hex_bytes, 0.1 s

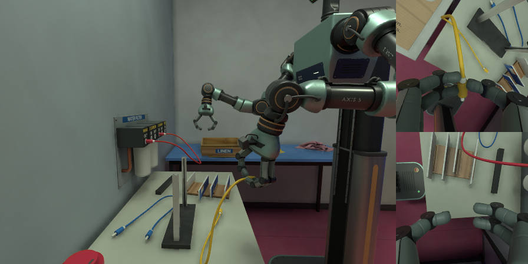R 37 130 1078, -8 97 -25, -100 -7 5, 31, tips 0 -25 129, 12 24 131, -12 23 130. L 132 196 495, -25 94 24, -45 -33 83, 7, tips 0 14 130, 12 -9 130, -12 -11 131. Base. Camera 408, 0 13 99, 100 1 0

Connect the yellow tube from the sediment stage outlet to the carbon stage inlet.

800800800800800800BFE8008008008008008008008008008057E07A97CB7C98E2FFF800800800800800800800800800800800800
